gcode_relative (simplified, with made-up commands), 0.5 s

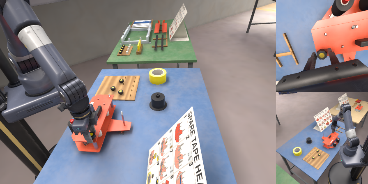R 179 -440 107, -1 0 -100, 55 83 0, 40. Base. Camera 159 -918 625, 38 70 -61, 84 -53 -9

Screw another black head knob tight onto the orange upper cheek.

G91 G1 X46.2 Y66.7 Z45.1 A-0.1 B-0.2 C21.4 S48.3
